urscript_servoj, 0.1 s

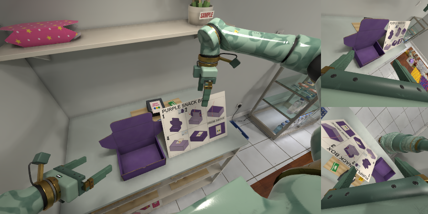R joints 95 64 -92 100 -121 121 -64, 402 -355 425, -17 5 -98, -85 50 17, 110. L joints -9 10 -8 133 -163 89 -44, 353 88 313, 48 -68 -55, -69 -68 24, 110. Torso joints 567. Base. Head -24 45. Camera 91 -34 769, 65 -29 -70, -41 -91 0
servoj([1.6643, 1.1198, -1.6105, 1.7457, -2.1140, 2.1082, -1.1229]) # right
rq_move(0) # right
servoj([-0.1641, 0.1778, -0.1403, 2.3295, -2.8410, 1.5535, -0.7626]) # left
rq_move(0) # left
set_torso([0.567])
set_base([0.000, 0.000, 0.0000])
set_head([-0.4237, 0.7779])

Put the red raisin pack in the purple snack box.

servoj([1.7954, 1.1679, -1.7551, 1.7212, -2.3439, 2.3100, -1.0834]) # right
servoj([-0.1637, 0.1782, -0.1403, 2.3297, -2.8417, 1.5544, -0.7621]) # left
